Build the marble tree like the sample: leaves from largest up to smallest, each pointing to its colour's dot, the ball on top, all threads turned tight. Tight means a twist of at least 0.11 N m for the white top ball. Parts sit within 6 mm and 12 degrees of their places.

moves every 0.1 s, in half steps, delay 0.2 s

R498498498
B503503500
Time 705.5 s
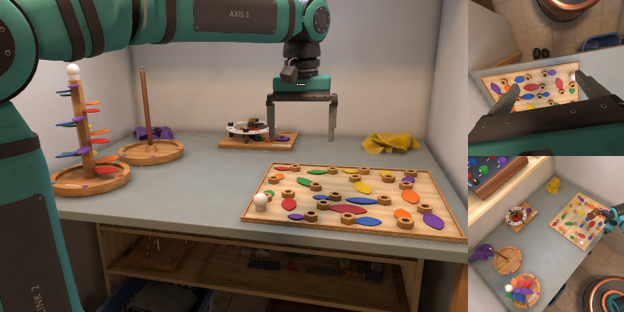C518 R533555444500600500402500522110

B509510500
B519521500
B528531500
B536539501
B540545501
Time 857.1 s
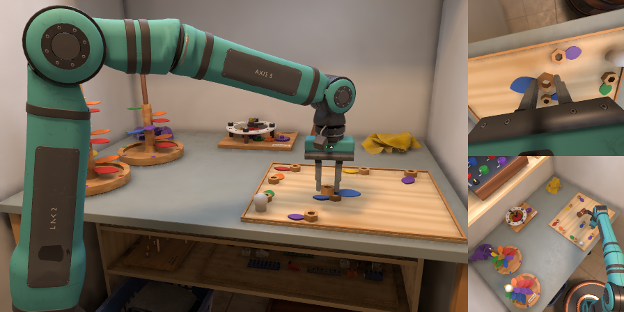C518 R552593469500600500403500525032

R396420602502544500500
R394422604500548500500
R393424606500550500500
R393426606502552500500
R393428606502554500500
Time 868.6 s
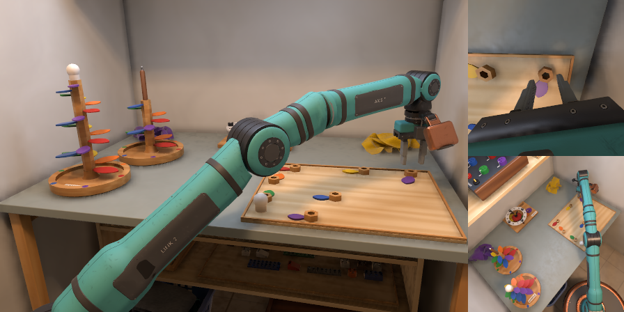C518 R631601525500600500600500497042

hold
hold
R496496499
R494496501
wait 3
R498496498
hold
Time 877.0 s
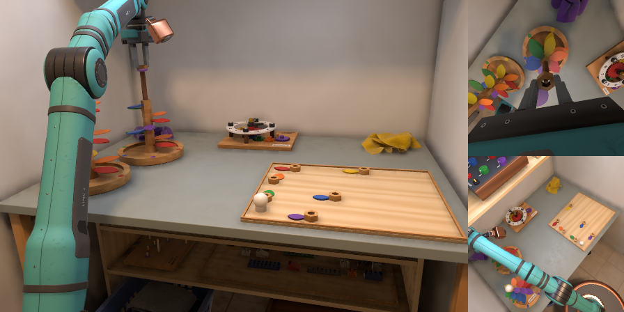C518 R415529607501600500570499572032

R500546498527500528500
R500542498537500539500
R500538498542500542500
R500538500544502542500
R500542500542502542500
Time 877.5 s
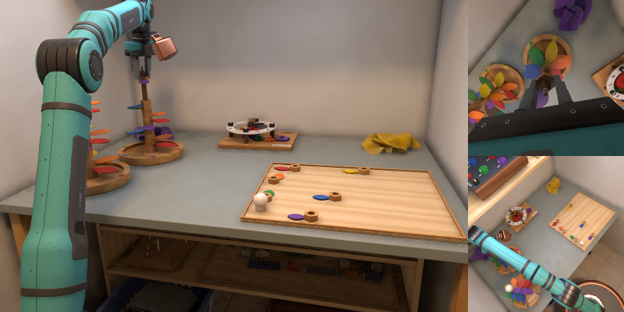C518 R415539607489599511570500572032

R500550498531500529500
R500558498517500516500
R500556498
R498546498
R498528498
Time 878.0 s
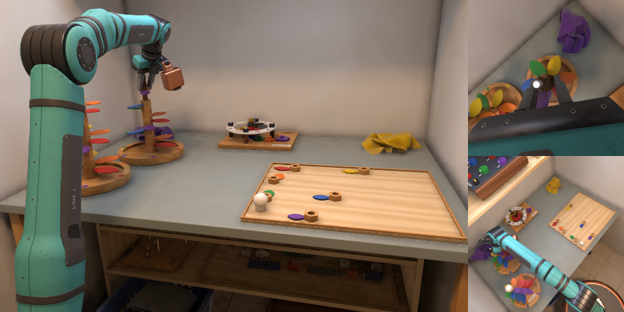C518 R415549608465587535570500571032

R500514498500500500510
R500504498
hold
hold
hold
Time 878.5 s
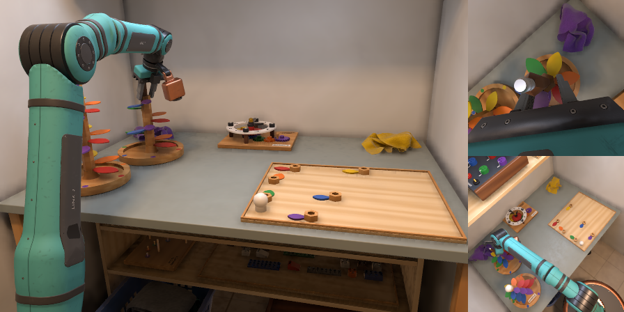C518 R415556608465587535570500571042

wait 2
R511480486
R529466471500498500500
R560460451498490498500
R587470439497476495500
R613494430495456493500
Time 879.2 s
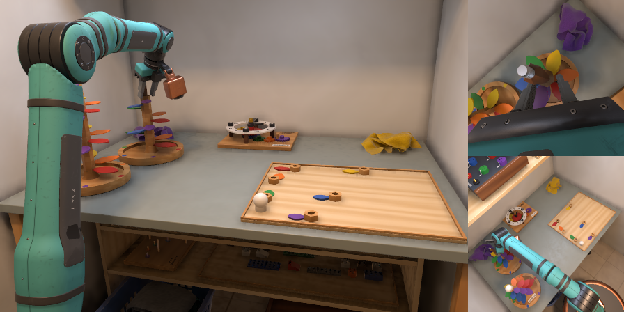C518 R417553605465587535570500572042

R631514424494438490500
R640530422494420489500
R644540421493408484500
R646544421496398483500
R646546423498392481500
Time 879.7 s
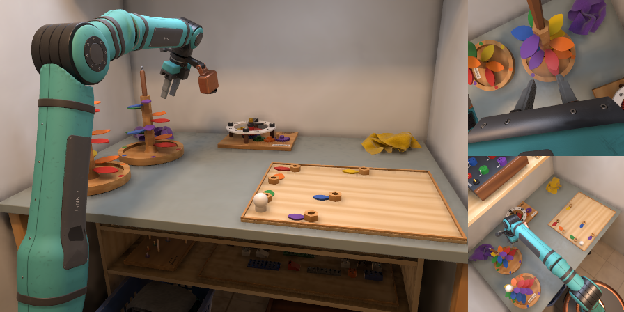C518 R441554591460590518538499592042

R645548425500388480500
R644550429503386478500
R641550432507386479500
R639550436508384481500
R638552440512384482500
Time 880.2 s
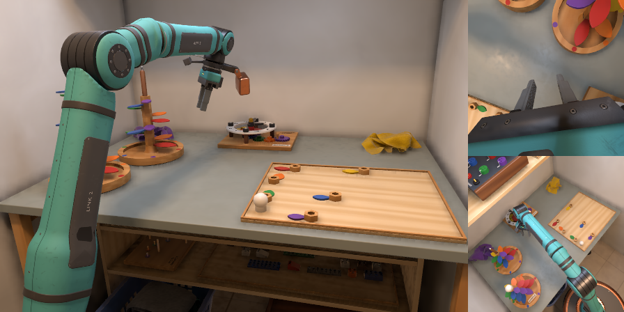C518 R472564576471595490462498592042

R637554442516384485500
R639556444517384487500
R641558444518384492500
R641560444520388494500
R641562444519392498500
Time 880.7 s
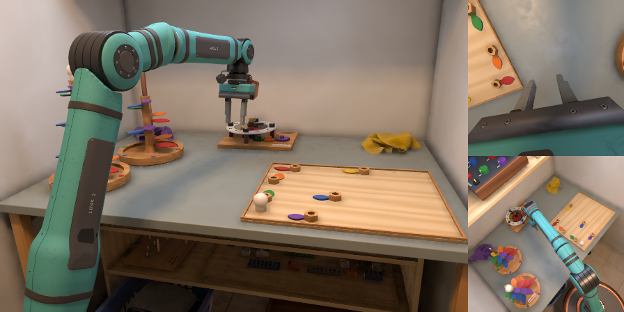C518 R501575564493599485406498534042

R639564444518398500500
R635568445516406501500
R626568449514420503500
R610566454510434502500
R586558463506454501500
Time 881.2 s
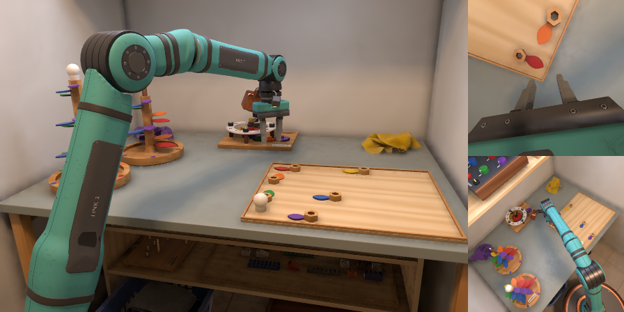C518 R530589553500600496408499461042

R561550472502472500500
R534534485500486500500
R516520491
hold
hold
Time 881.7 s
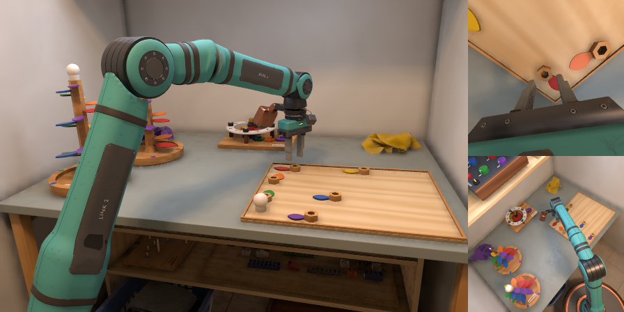C518 R546601547499600500422499437042

hold
hold
hold
hold
R494496501
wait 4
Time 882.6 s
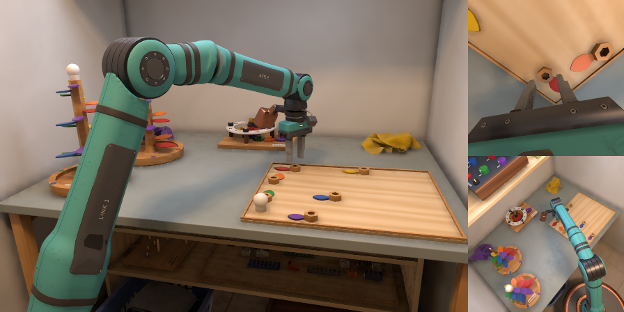C518 R546602547499600499422499437042

R498518498502500498500
R500536498
R500544498
R498536498
R498520498
R498506498500500498488
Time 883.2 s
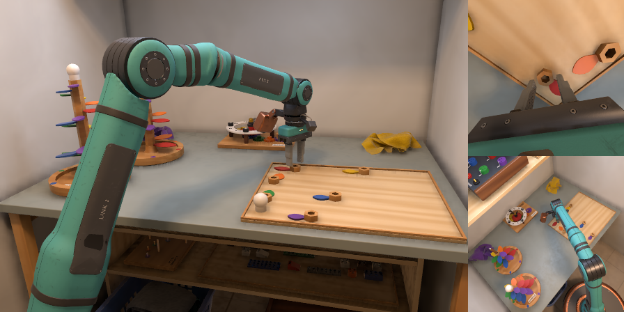C518 R546606547500600500422500437042

hold
hold
hold
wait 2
R489476502
R480452506500502502500
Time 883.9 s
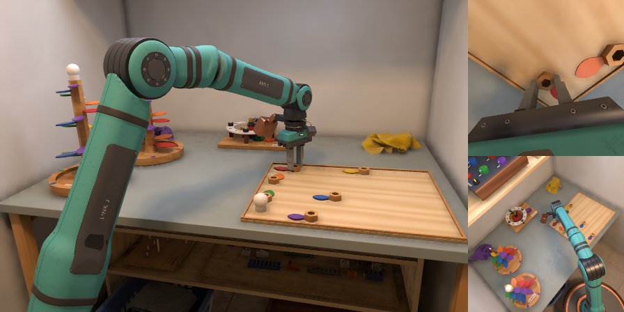C518 R546609547500600500422501437032

R460420516500510502500
R439402526500524500500
R419390536500540500500
R401386542500556500500
R392388546500568500500
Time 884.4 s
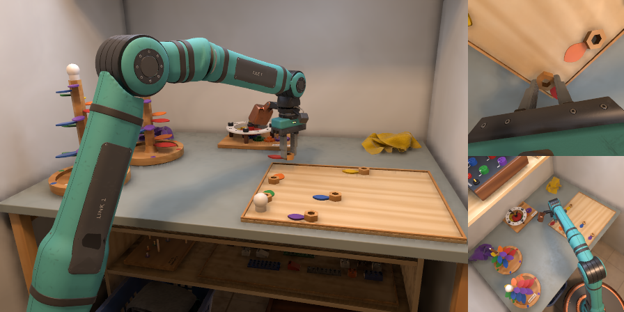C518 R539597550500600500418500443032

R385392549500578500500
R383396550500586500500
R380400552500592500500
R378402553502598500500
R376406553502602500500
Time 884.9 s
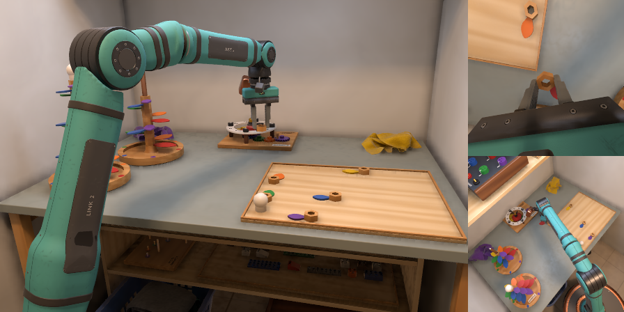C518 R517575560500600500400500492032

R374406555502606500500
R374408555500608500500
R373410557500610500500
R373414557500610500500
R371416556500610500500
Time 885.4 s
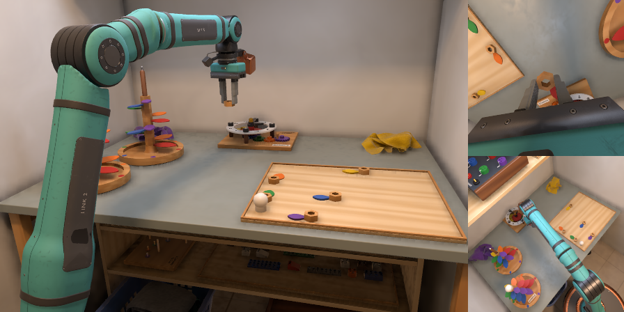C518 R491556571500600500421500562032

R369418556500608500500
R367420555500606500500
R367422555500602500500
R367424557500598502500
R367428559500594502500
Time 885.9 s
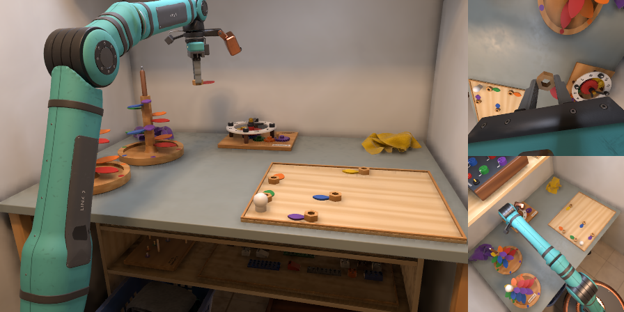C518 R465539583501600500488500599032

R364432561500588502500
R363438558500580500500
R367448555500568500500
R378460551500556500500
R401476542502540502500
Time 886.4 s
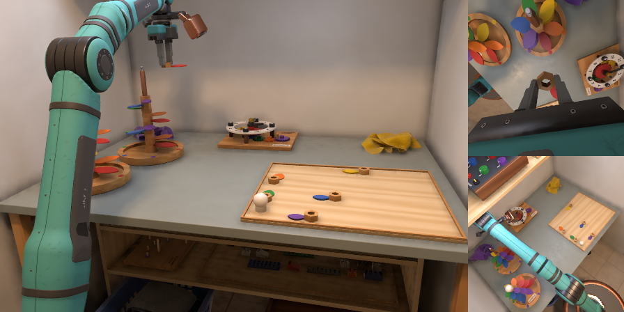C518 R437525596501600500550500586032

R425490533502526502500
R453498520502514502500
R473500511500506502500
hold
hold
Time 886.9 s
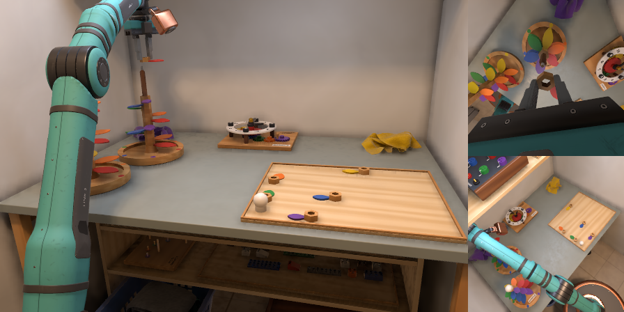C518 R419521604501600500570500571032

hold
hold
R500498498
R503498497
hold
R503498497
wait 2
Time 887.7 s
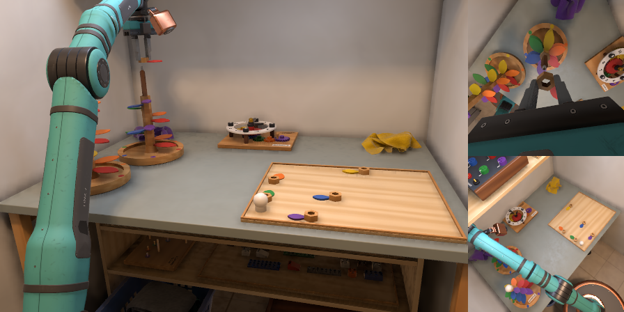C518 R418521604500600500570500571032

R488508510
R477516520
R477530522
R487536512
R496538501
R501536496502500498500
